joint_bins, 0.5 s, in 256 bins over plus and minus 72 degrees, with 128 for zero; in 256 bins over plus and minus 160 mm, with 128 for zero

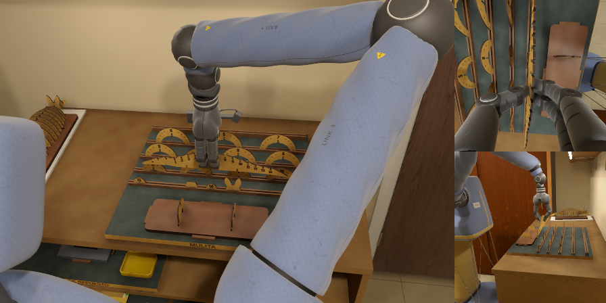R joints 127 29 -118 115 -70 24 -8, 690 -113 153, 3 -1 -100, -100 1 -3, 0, tips 0 -11 175, 15 9 178, -15 9 178. Torso joints 585. Base. Camera -147 -308 905, 75 14 -65, 15 -99 -4

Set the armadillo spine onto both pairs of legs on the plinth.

128 132 132 145 129 131 142 0 128 127 129 128 128 128 128 128 128 129 128 128 128
